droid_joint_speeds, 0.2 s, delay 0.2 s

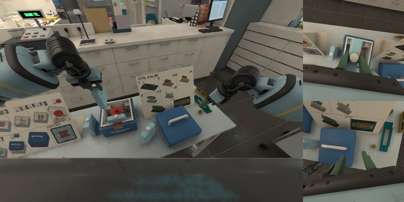R joints 69 62 -59 114 -102 78 6, 455 -282 219, 28 24 -93, 65 -76 0, 50. L joints 88 53 -68 115 -110 98 70, 471 267 305, 37 7 -93, 22 -97 2, 30. Torso joints 516. Base. Head 0 47. Camera 93 0 621, 68 0 -73, 0 -100 0

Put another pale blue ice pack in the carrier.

[0.00, 0.00, 0.00, 0.00, 0.00, 0.00, 0.00, 0.55, -0.16, 0.13, -0.04, 0.06, -0.12, -0.15, -0.01, 0.83, 0.000, 0.000, 0.000, 0.00, 0.00, 0.00]
